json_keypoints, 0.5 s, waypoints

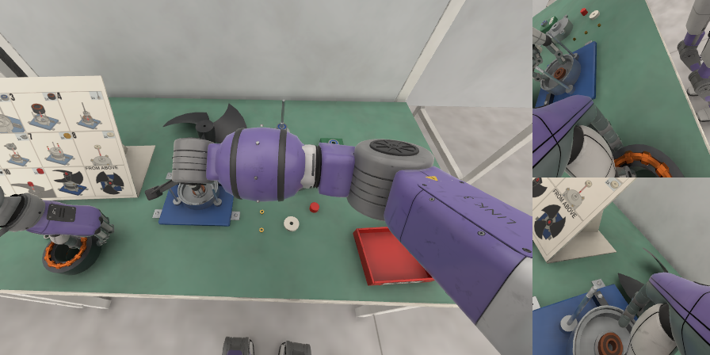R 416 208 53, 0 0 -100, 84 54 -1, 25, tips 15 19 125, 15 75 125, 6 43 74, -10 40 66. L 254 413 35, -9 26 -96, -40 88 27, 16, tips 16 -31 124, 16 -63 125, 4 -61 125, -12 -56 121. Base. Head 4 55. Camera 115 6 537, 57 4 -82, 8 -100 0
{"right": {"points": [416.1, 208.7, 172.6, 396.7, 196.1, 52.8, 434.4, 220.5, 52.5], "thumb": [15.1, 19.1, 124.7], "index": [15.3, 74.5, 125.3], "middle": [6.1, 43.4, 74.4], "ring": [-9.9, 40.2, 66.1]}, "left": {"points": [264.8, 382.0, 150.0, 247.1, 428.8, 39.5, 261.2, 397.7, 29.8], "thumb": [15.7, -31.5, 123.8], "index": [15.6, -62.5, 124.8], "middle": [3.9, -61.5, 124.7], "ring": [-12.3, -55.5, 121.1]}, "base": [0.0, 0.0, 0.000], "head": [0.075, 0.962]}

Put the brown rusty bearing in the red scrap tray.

{"right": {"points": [416.0, 208.2, 158.2, 396.9, 195.8, 38.2, 434.9, 220.4, 38.2], "thumb": [15.4, 19.0, 124.3], "index": [15.1, 74.7, 125.5], "middle": [6.1, 43.1, 74.4], "ring": [-10.2, 40.2, 66.0]}, "left": {"points": [265.1, 381.3, 150.1, 250.1, 422.4, 37.9, 258.2, 404.4, 32.1], "thumb": [20.0, -70.5, 103.8], "index": [20.1, -38.6, 115.1], "middle": [4.6, -50.7, 120.4], "ring": [-12.2, -54.2, 120.4]}}
